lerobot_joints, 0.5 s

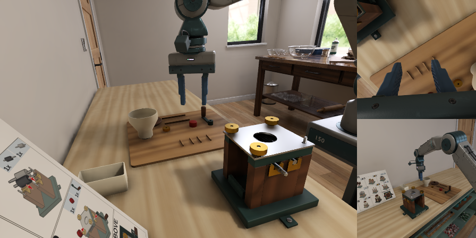R joints 0 35 -14 71 8 74 105, 648 -87 188, 0 0 -100, 88 -48 0, 45. Torso joints 491. Base. Camera 824 374 342, -25 -89 -39, -95 30 -6
{"j1.pos": 0.2, "j2.pos": 35.3, "j3.pos": -13.8, "j4.pos": 71.4, "j5.pos": 8.3, "j6.pos": 74.3, "j7.pos": 105.2, "grip.pos": 41, "t1.pos": 491.1, "forward.pos": 0.0, "left.pos": 0.0, "turn_left.pos": 0.0}

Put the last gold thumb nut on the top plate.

{"j1.pos": 11.7, "j2.pos": 48.9, "j3.pos": -19.8, "j4.pos": 55.4, "j5.pos": 15.2, "j6.pos": 78.0, "j7.pos": 119.0, "grip.pos": 41, "t1.pos": 491.1, "forward.pos": 0.0, "left.pos": 0.0, "turn_left.pos": 0.0}
